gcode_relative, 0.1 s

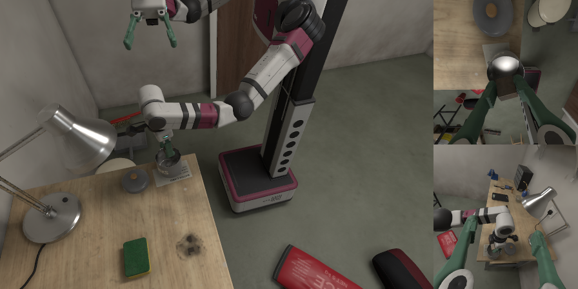R 511 200 1313, 16 90 -41, 98 -17 -1, 100. L 527 296 998, -6 -1 -100, 25 -97 0, 31. Camera 523 856 1690, -18 -60 -78, -96 27 1

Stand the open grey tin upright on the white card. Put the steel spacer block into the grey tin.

T1 G91 G1 X0.0 Y-0.1 Z0.0
T2 G91 G1 X-0.2 Y-0.2 Z-14.0 A0.0 B0.0 C0.5 S0.0
